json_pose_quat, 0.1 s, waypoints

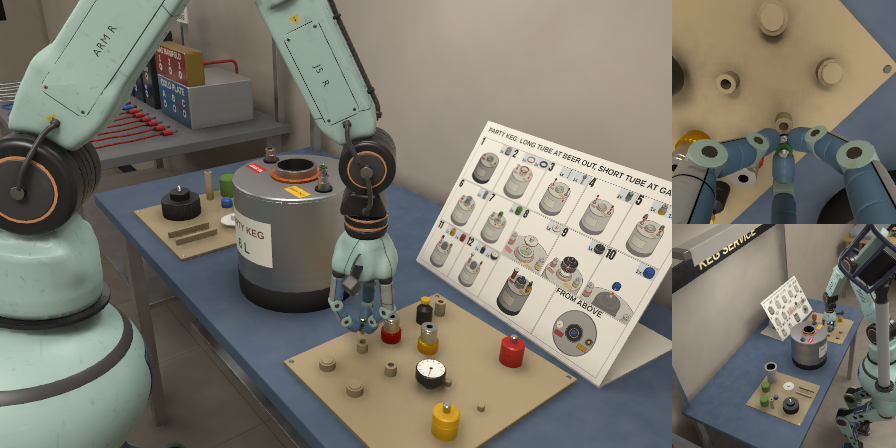R 318 -204 55, 0 1 -100, -17 99 0, 8, tips 0 -12 147, 11 6 147, -11 6 147. Base. Camera -136 -755 556, 53 73 -43, 81 -59 1
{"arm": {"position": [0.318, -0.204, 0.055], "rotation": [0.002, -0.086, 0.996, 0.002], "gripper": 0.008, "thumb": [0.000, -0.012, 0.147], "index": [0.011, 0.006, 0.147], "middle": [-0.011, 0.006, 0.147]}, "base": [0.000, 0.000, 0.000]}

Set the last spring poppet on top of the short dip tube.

{"arm": {"position": [0.318, -0.204, 0.095], "rotation": [0.003, -0.085, 0.996, 0.001], "gripper": 0.000, "thumb": [0.000, -0.008, 0.145], "index": [0.003, 0.002, 0.144], "middle": [-0.003, 0.002, 0.143]}, "base": [0.000, 0.000, -0.001]}
